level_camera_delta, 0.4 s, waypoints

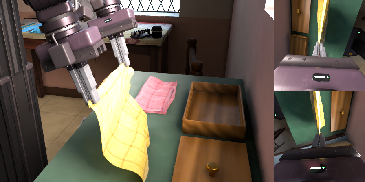R -88 235 502, 32 94 -8, 91 -33 -24, 2. L -34 234 705, 28 92 -27, -93 33 17, 2. Base. Camera 428, 0 41 91, 100 1 0

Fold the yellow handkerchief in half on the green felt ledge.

R431559518507500526502 L432560518514505525498
